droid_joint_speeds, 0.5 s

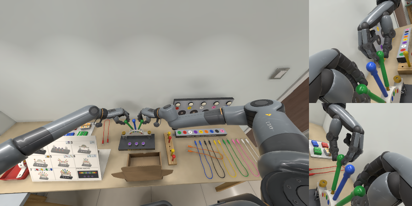R joints 63 59 -94 103 0 -9 94, 565 -7 239, 8 36 -93, 73 61 30, 11, tips 17 33 122, 25 62 124, 6 58 123, -14 43 56. L joints 45 61 -56 100 107 -35 -30, 581 101 240, -4 -35 -94, -53 80 -28, 12, tips 17 -31 123, 25 -60 125, 6 -58 123, -14 -43 56. Torso joints 820. Base. Camera 133 -14 782, 73 -13 -67, -17 -99 0

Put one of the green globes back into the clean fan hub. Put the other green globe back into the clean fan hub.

[-0.06, -0.06, 0.03, -0.06, -0.02, 0.00, -0.02, 1.00, 0.000, 0.000, 0.000, 0.000, 0.000, 0.000, 0.000, 0.000, 0.000, 0.000, 0.000, 0.000, -0.02, -0.04, -0.02, -0.03, -0.02, 0.02, -0.02, 1.00, 0.000, 0.000, 0.000, 0.000, 0.000, 0.000, 0.000, 0.000, 0.000, 0.000, 0.000, 0.000, 0.000, 0.000, 0.000, 0.000]
